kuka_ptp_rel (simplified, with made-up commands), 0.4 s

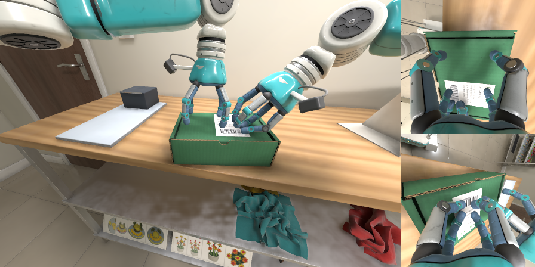R joints 74 42 -77 93 109 -48 -2, 452 -17 90, -9 65 -76, 60 64 48, 18, tips 0 -15 123, 16 0 123, 0 16 123, -16 0 123. L joints 76 24 -63 77 82 -101 -61, 470 72 94, -13 5 -99, 58 81 -3, 100, tips 0 57 123, 56 0 123, 0 -57 123, -56 0 124. Torso joints 478. Base. Head 12 32. Camera 162 18 234, 83 18 -52, 21 -98 0

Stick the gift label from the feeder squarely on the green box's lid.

R: PTP_REL {A1 0.96, A2 0.24, A3 -1.31, A4 0.13, A5 1.07, A6 0.92, A7 -0.31}
R: GRIP(25.2)
R: SET_thumb({thumb_x 0.0, thumb_y -1.3, thumb_z 0.2})
L: PTP_REL {A1 -0.72, A2 1.71, A3 -1.24, A4 8.65, A5 1.61, A6 0.31, A7 7.06}
L: GRIP(100.0)
L: SET_ring({ring_x 0.0, ring_y 0.0, ring_z -0.5})
